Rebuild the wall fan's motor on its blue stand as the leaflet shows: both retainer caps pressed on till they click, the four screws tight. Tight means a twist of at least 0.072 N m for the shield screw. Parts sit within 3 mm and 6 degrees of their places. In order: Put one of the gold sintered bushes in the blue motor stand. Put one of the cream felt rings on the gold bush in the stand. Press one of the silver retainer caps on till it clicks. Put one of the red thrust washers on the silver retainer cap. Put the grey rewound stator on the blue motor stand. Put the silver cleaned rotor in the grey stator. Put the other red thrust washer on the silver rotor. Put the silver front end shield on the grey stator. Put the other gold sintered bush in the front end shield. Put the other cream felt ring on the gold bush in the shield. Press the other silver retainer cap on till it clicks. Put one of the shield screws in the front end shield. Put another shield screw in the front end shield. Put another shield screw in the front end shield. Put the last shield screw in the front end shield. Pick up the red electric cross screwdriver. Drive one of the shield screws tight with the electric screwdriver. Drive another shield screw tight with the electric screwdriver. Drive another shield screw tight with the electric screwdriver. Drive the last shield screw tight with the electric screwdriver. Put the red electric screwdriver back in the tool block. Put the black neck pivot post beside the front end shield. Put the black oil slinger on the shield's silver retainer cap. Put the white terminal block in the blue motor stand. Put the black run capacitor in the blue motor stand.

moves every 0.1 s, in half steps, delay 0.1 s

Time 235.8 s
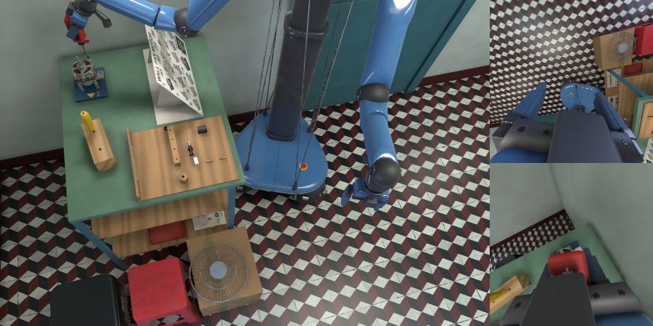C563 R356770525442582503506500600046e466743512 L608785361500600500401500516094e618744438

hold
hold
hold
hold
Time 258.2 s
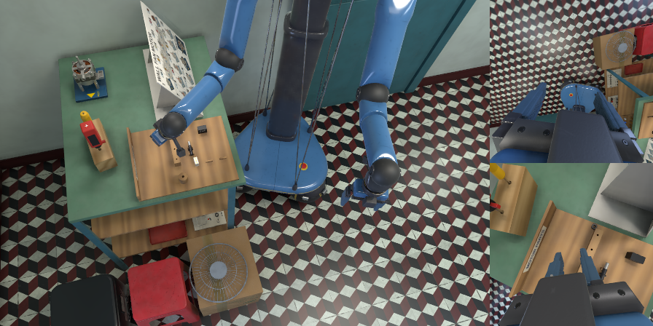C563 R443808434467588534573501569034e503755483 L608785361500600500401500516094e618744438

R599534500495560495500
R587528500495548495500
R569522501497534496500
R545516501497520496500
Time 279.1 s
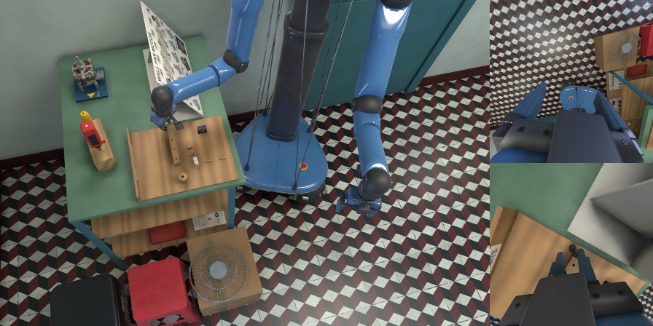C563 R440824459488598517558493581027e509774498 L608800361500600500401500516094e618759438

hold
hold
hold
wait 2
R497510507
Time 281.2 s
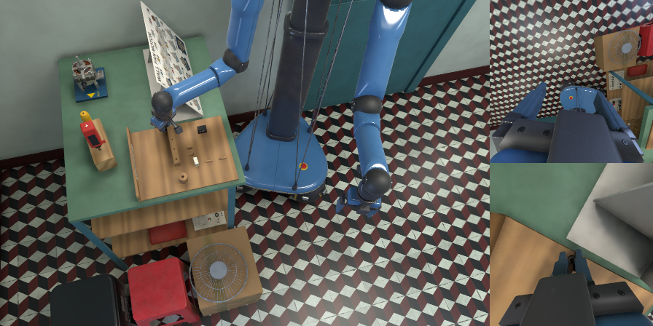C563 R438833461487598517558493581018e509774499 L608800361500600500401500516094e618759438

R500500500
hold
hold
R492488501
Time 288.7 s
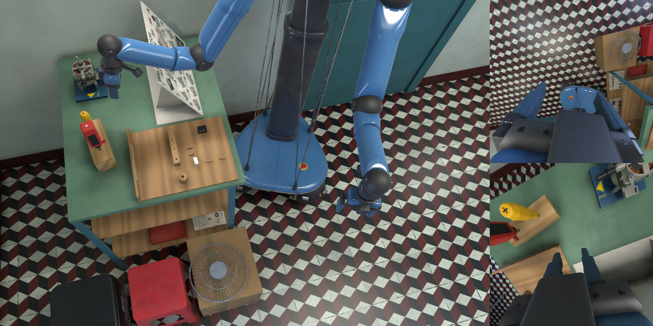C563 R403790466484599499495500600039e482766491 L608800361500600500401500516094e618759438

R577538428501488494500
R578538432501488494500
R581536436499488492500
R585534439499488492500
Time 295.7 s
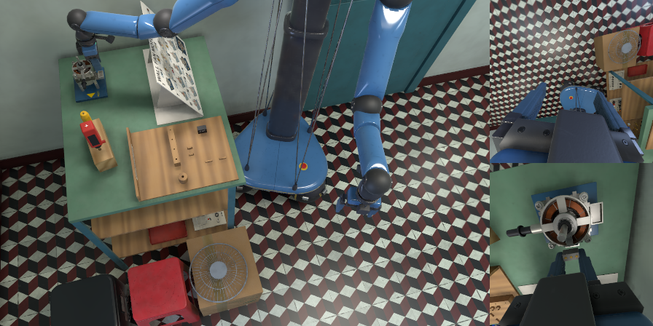C563 R370812519501600500474500597029e448742512 L608800361500600500401500516094e618759438

R498522500
R500506500
hold
hold
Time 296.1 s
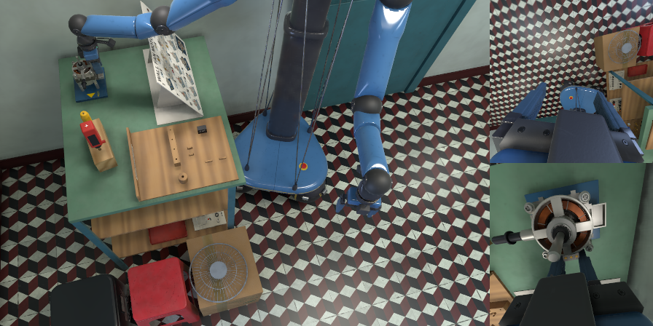C563 R370815519500600500474500597029e448741512 L608800361500600500401500516094e618759438

hold
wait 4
R502512500498502500500
R504526499
R504526499
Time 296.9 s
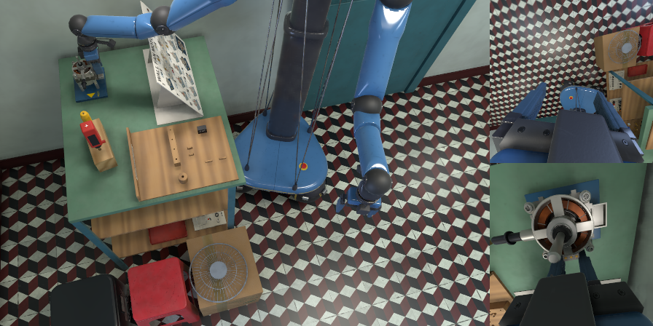C563 R370817519500600500475500597029e447741512 L608800361500600500401500516094e618759438

R500516500
R500508500
R500502500
hold
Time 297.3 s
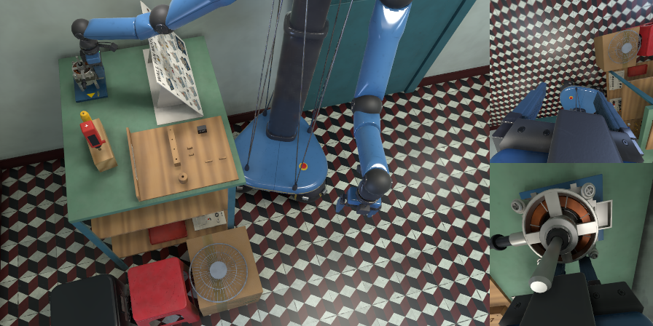C563 R370820519500600500475500597029e447740512 L608800361500600500401500516094e618759438

hold
R500504500
R500508500
R500506500
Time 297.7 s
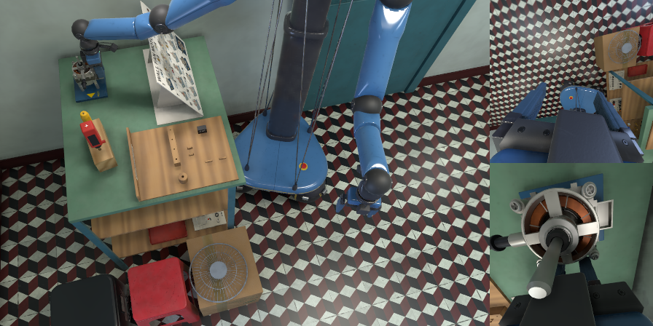C563 R370821519500600500475500597029e447740512 L608800361500600500401500516094e618759438

R500502500
hold
hold
R500502500500500498510
R500502500500500498508
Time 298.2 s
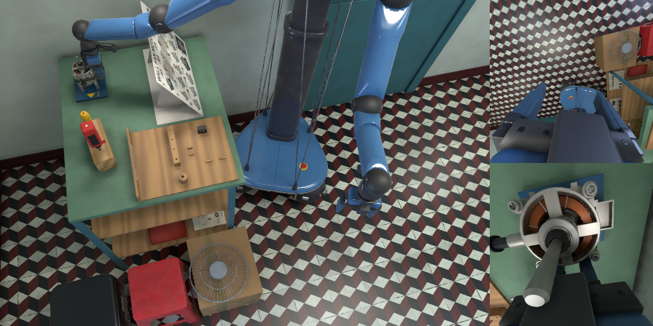C563 R370821519500600500475500597029e446739512 L608800361500600500401500516094e618759438

R500502500500500500500
hold
R500480500 L511500502500496500460
R504442497 L527502504500488500460
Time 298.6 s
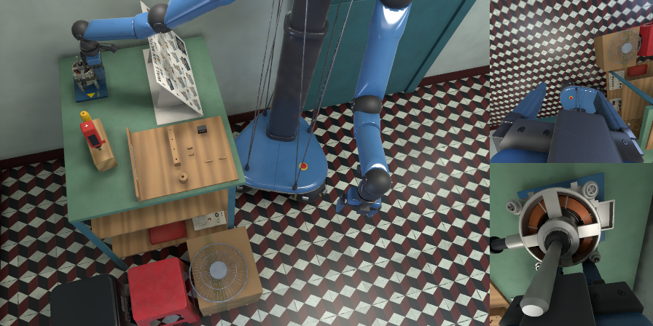C563 R370821519501600500475500597037e446740512 L608800361500600500401500515094e618759438

R508416488500500502500 L542502507500482500460
R516406477501498504500 L550504510500480500460
R523408466499494506500 L555506511500478500500
R525416453499492506500 L557504511500476500500
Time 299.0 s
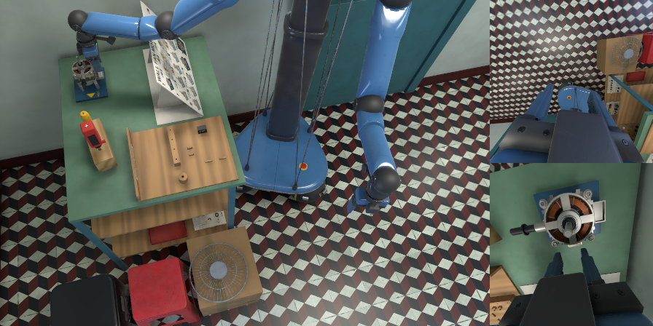C563 R372803515498600500474500596037e454749509 L617801363500600500400500502054e622761441

R528428439499490508500 L559504512500474500500
R533438428500488510500 L561506516500472500500
R539452418498488511500 L564506520500472500500
R542466412498486511500 L567504523500470500500
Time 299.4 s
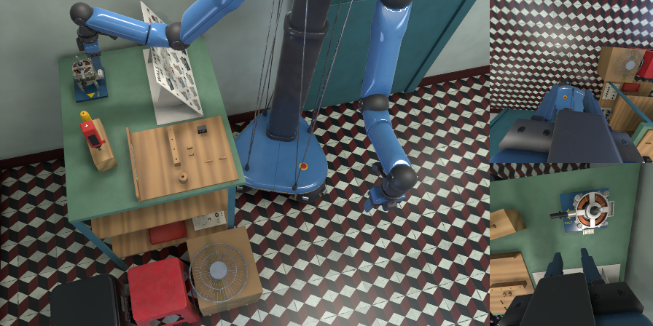C563 R379787501490600499466498594037e462755503 L631802366500600500402500481050e627763444

R544480410497486509500 L567504527500468500500
R544490412495486509500 L568506529502468500500
R546498411495486509500 L568506533502466500500
R550504411495484507500 L569506537500464498500
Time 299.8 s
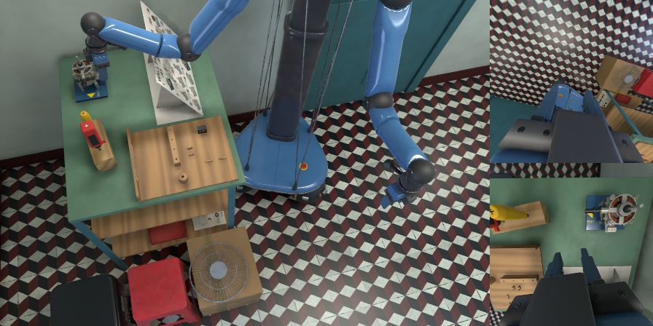C563 R389783482483598495457497590037e471761496 L646803372499600500409499458050e632765448

R555506414497484505500 L569506539500464498500
R559508417497484505500 L568508541500464500500
R564510420496484503500 L566506544500464500500
R567510426496484499500 L565506548500464500500
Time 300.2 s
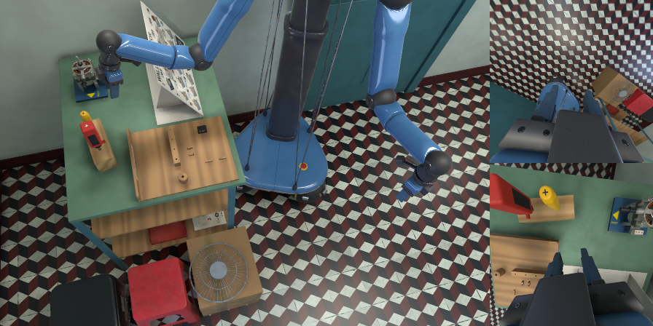C563 R401785462479597491446497584037e481766491 L661805381499600500425499434050e637767455

R572512431498486498500 L563506550500462500500
R576516435499486496500 L561508553502460500500
R581522438499486496500 L560508557502460498500
R584526443501488494500 L556506558500462498500
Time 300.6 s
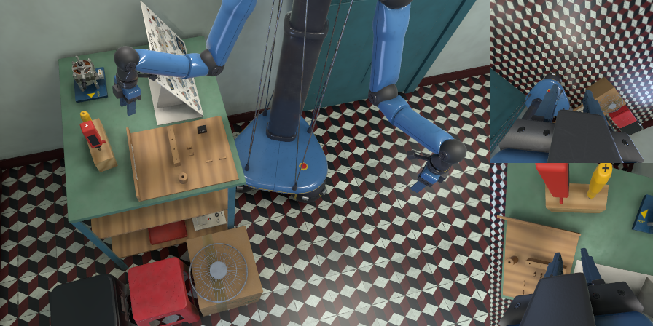C563 R415788449482598488438498578037e488768489 L673806390499600500444499417050e639769459

R585532451501488494500 L553506560500462500500
R586536459503488493500 L551508560500460500500
R590536467503490495500 L545508563502460500500
R593534474501490496500 L543506564502462500500
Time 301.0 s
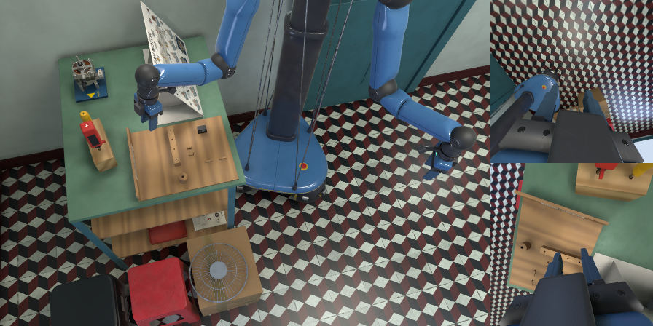C563 R434795438487598488431499572037e499771490 L685808404499600499472499404050e640771466

R597532484501486496500 L539506564500462500500
R596524494503484495500 L537506565500462498500
R596520504503480495500 L533508565500462498500
R597520512501478496500 L529508564500462500500
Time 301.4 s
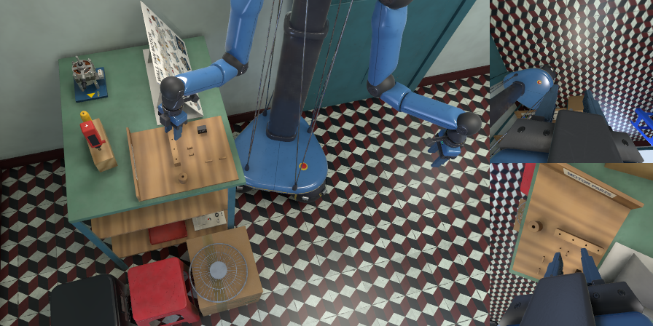C563 R458802434490599489423499564037e512774498 L695810420500600499505499400050e639772474

R599520520502478498500 L525506563502464500500
R598520528504476497500 L522506561502464500500
R596520539503476495500 L520506561500464500500
R589520548503476495500 L516506560500466500500
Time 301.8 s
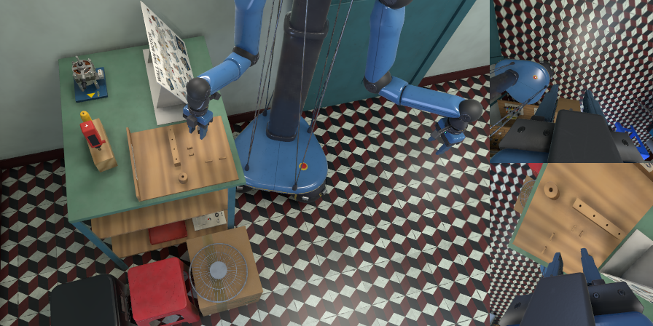C563 R480807439494599490413499549037e522774513 L701812434500600499533500406050e637773479

R582522555506478497500 L513506557502468500500
R575522560506480497500 L509506555502468500500
R570522567504480497500 L507504554500468500500
R563524577504480497500 L506504550500470500500
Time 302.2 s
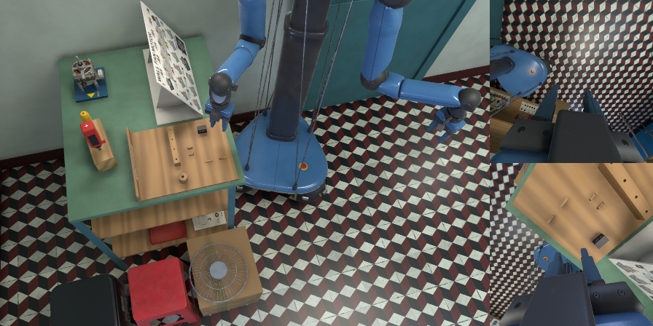C563 R498811452497600493406499534037e527770532 L703813446500600499556500417050e635774483

R557524584506482497500 L504506548502472500500
R549524589506484497500 L503504544502474500500
R541524588506486497500 L501504540500476500500
R533524586504488497500 L500504538500478500500
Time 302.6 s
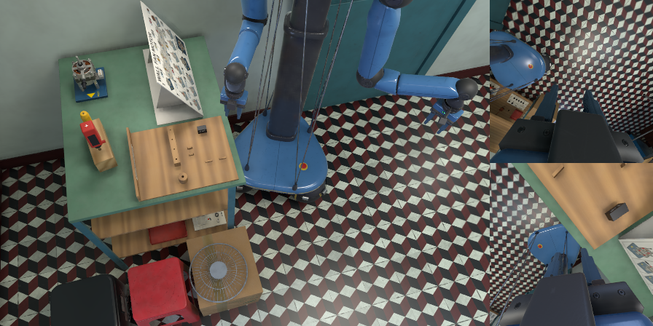C563 R510817470499600497402500521037e528761553 L704814456500600500572500430050e632774486

R523520575504492499500 L500504535500480500500
R516514560504496499500 L499504531502482500500
R508508537 L498502523502486500500
R502504514
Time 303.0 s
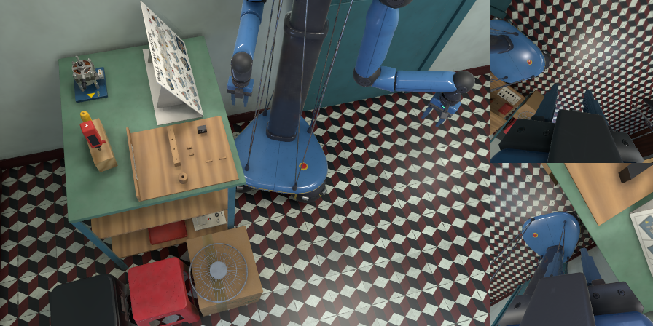C563 R514820484500600499401500516037e527753563 L704815463500600500581500441050e630774487

L500500500500498500500
hold
hold
B500503496
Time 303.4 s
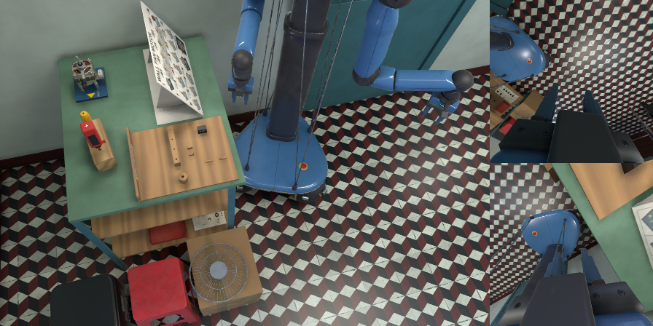C563 R515821486500600499401500516037e527752565 L704815464500600500582500443050e630774487

B502513485
B505526471
B507536459
B508542452
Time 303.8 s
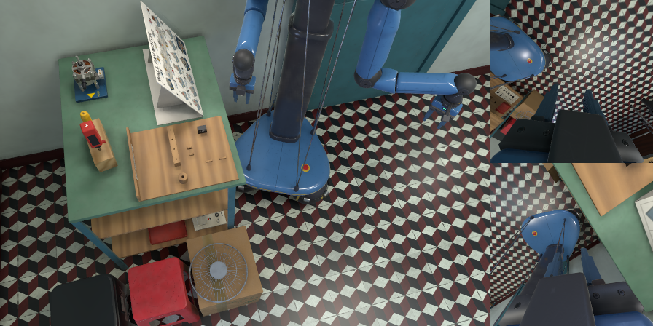C563 R519821488501600499403501522037e541752565 L706814454500600499579499438050e636774479

B509545450
B508542453
B506533461
B504521474
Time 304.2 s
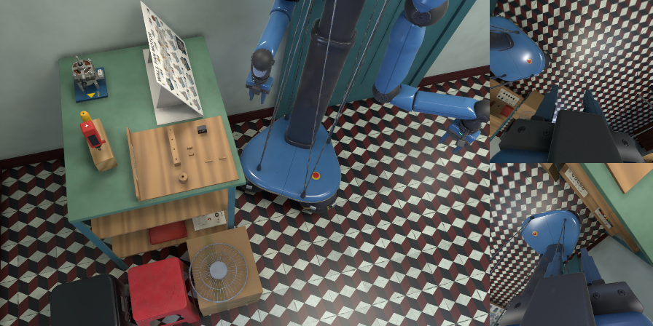C563 R534821488499600500406500535037e561752563 L715816430499600500570501429050e646774467

B502508488
B500500495
B499499493
B500499488
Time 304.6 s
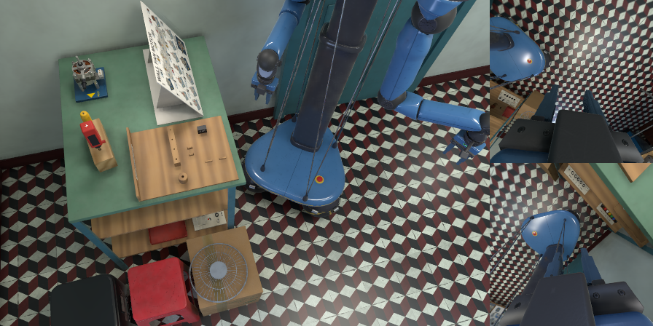C563 R536821489500600500408500540037e569752563 L715815421500600500566500425050e648774461

B500499482
B500499477
B499499472
B500498466
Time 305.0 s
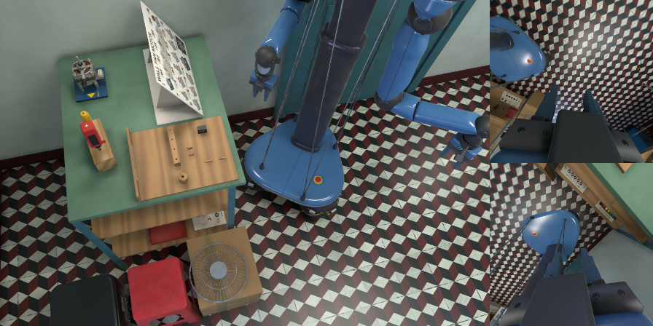C563 R536821493500600500411500545037e572752565 L709815415500600500561500421050e644774459

B500497461
R499500503 B500497457
B499497452
B499497447
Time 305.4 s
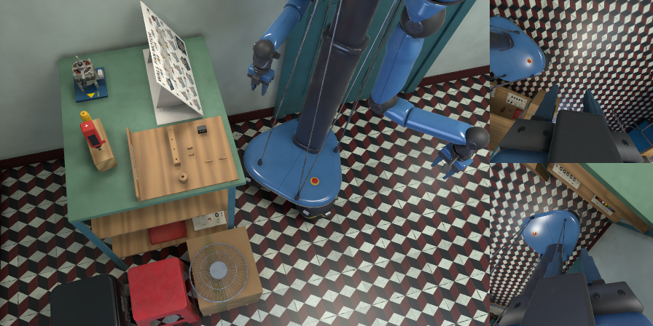C563 R534821503500600499417500556037e579752569 L696815403500600500551500414050e637774454

B499496443
B499496439
B499496436
B500496433
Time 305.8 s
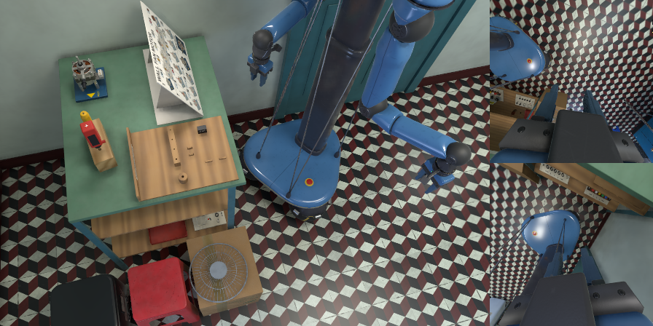C563 R533821514500600500427500568037e587752572 L678815390500600500537500407050e629774450

B500496430
B499496426
B499495423
B499495422
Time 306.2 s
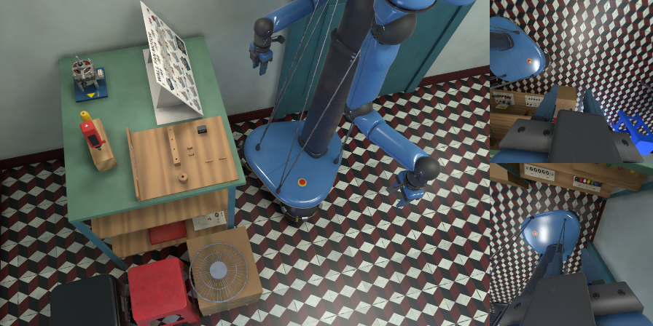C563 R535821530500600500444500583037e601752575 L650815377500600500516500401050e615774447

B499495420
B499495418
B499494417
B499494416
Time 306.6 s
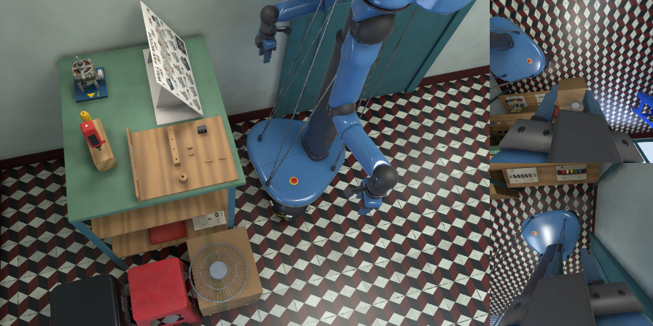C563 R542821547499600500466500594037e617752574 L616815371500600500491500400050e599774447

B499495416
B499495416
B499495415
B499495416
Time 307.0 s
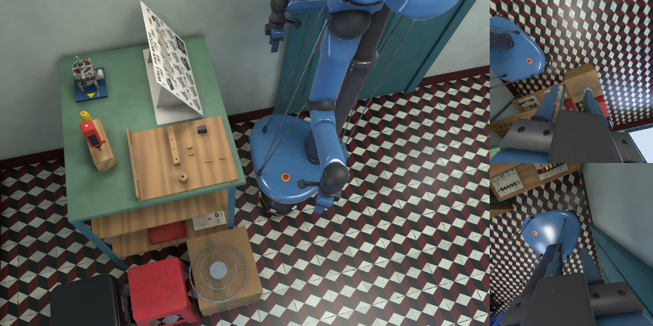C563 R555821564499600500494500600037e636752568 L575815374500600500463500407050e578774453

B499495417
B499495418
B499495420
B499495422
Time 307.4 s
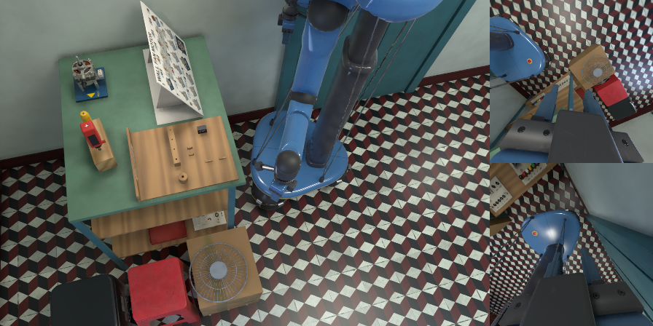C563 R568821574499600500517500599037e646752561 L544815385500600500443500418050e567774459

B499495424
B499495426
B499495429
B499496432
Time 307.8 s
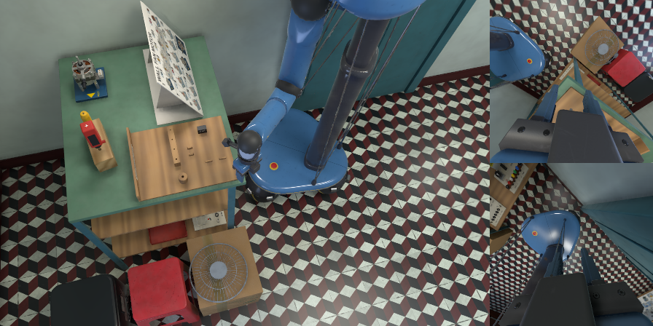C563 R585821582499600500542500591037e659752548 L513815406500600500423500436050e554774473

B499496435
B499496439
B499496444
B500497447
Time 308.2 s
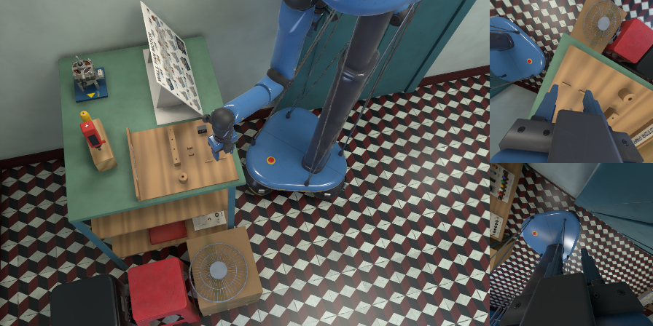C563 R599821585499600500559500581037e665752537 L495815426500600500412500452050e548774483

B500497451
B500497456
B499498461
B499498466
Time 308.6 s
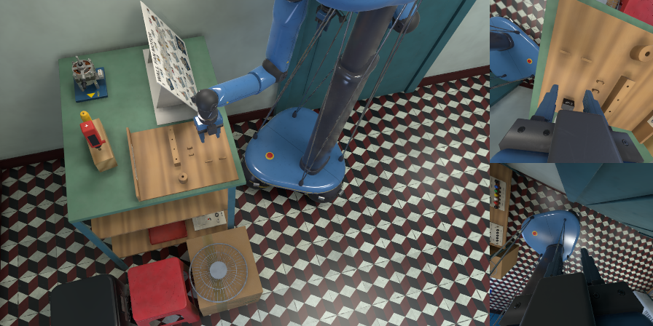C563 R610821585500600500570500571037e667752529 L483815443500600500406500465050e544774492

B500498471
B500498476
B500499481
L500500500 B500499486
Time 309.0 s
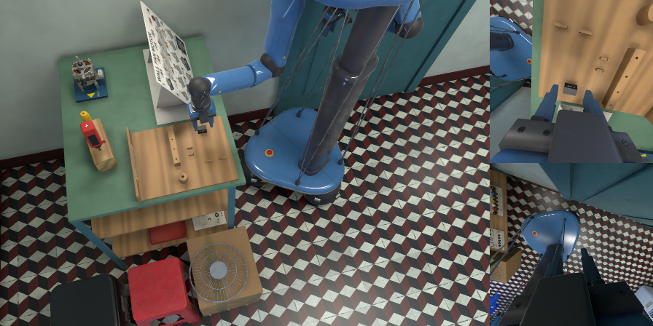C563 R616821584500600500575500566037e668752525 L478815453500600500404500473050e543774496

B500500492
hold
hold
hold
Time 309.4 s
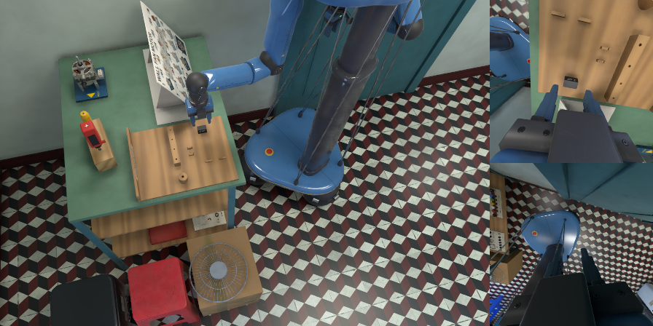C563 R618821584500600500577500564037e669752523 L477815456500600500403500475050e542774497

hold
hold
E509496
E533486
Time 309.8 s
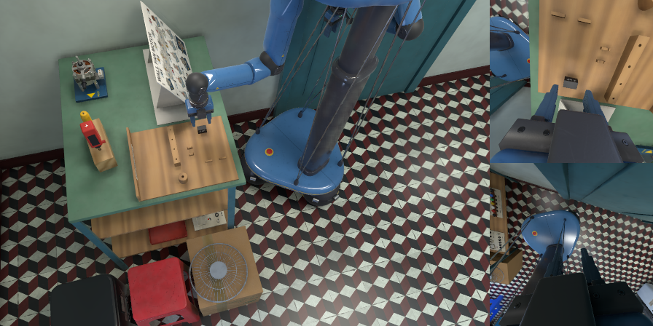C563 R618821584500600500577500564037e669752523 L477815456500600500403500475050e542774497

E566473
E598460
E621450
E629447
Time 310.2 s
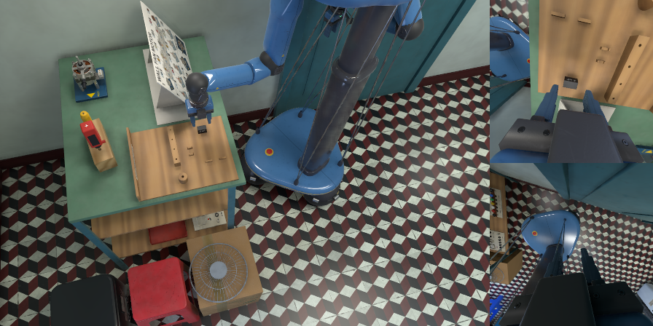C563 R618821584500600500577500564037e669752523 L477815456500600500403500475050e542774497

E622450
E599459
E565473
hold
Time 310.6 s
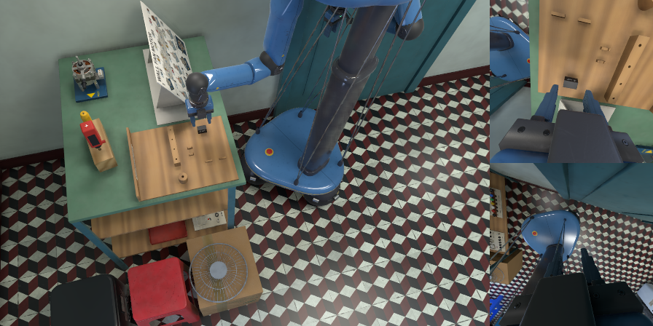C563 R618821584500600500577500564037e669752523 L477815456500600500403500475050e542774497

hold
hold
hold
hold
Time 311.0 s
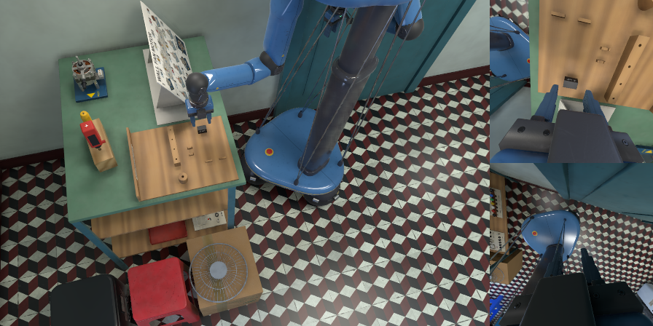C563 R618821584500600500577500564037e669752523 L477815456500600500403500475050e542774497

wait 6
L500502500
L500520506500502500500
L498540510
L498548510500502500500
L500546508500504500500
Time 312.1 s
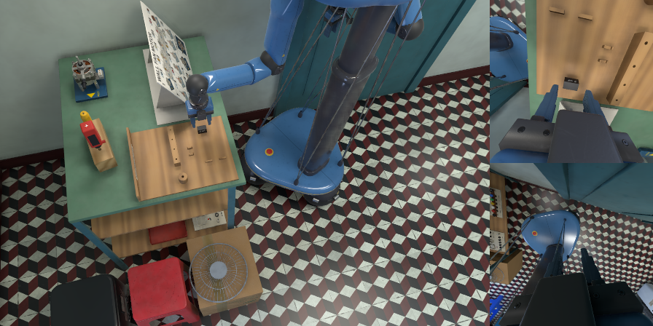C563 R618821584500600500577500564037e669752523 L476820457500600500403500476050e543775498

L500542506
L500536502
L500522500
hold
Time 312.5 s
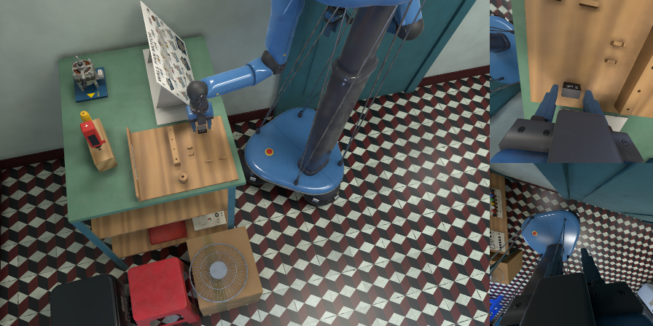C563 R618821584500600500577500564037e669752523 L476830458500600500403500478050e545775499

hold
L500498500498500500460
L500498500500500500460
L500500500500500500460
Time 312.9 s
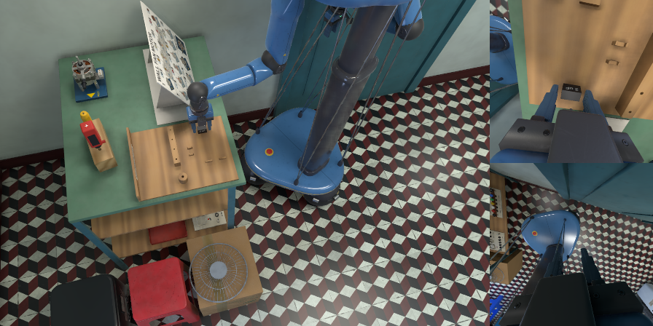C563 R618821584500600500577500564037e669752523 L476830458500600500403500478050e545775499

L500500500500500500460
L500500500500500500464
L500500500
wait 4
L500486500
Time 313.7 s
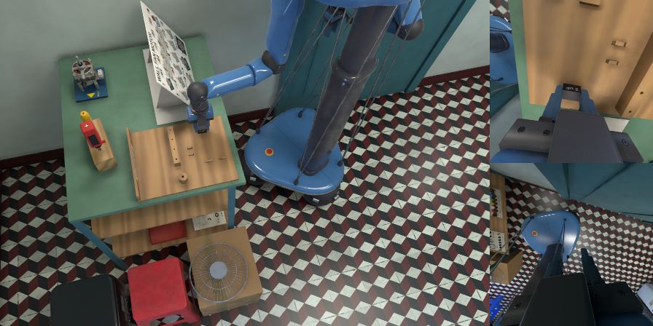C563 R618821584500600500577500564037e669752523 L476830458500600500403500478035e545775499

L498472496
L488458476
L474448452500498500500
L462444440500494500500
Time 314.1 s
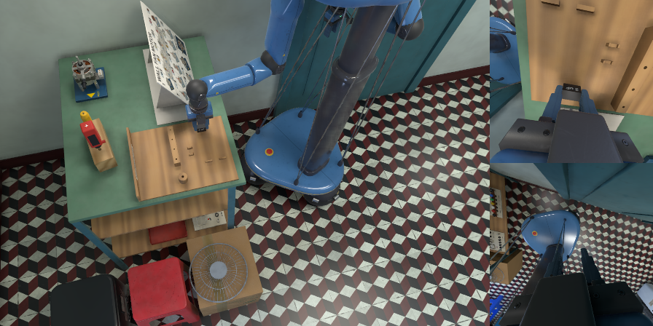C563 R618821584500600500577500564037e669752523 L475824456500600500403500478035e543775498

L452442438500488500500
L440444444500484500500
L430448452500484500500
L422450462500482500500
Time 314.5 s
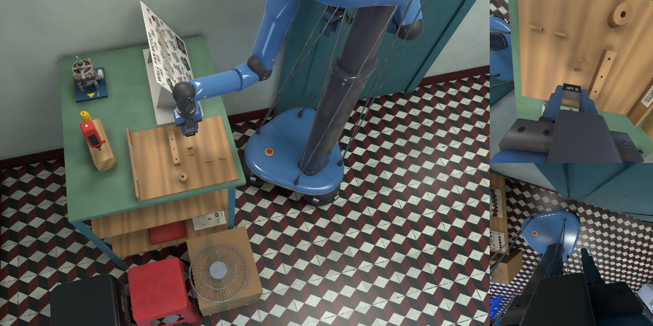C563 R618821584500600500577500564037e669752523 L463810442500600500405500468035e524770484

L418452470500480500500
L414454476498480500500
L414452482498480500500
L414450488500480502500
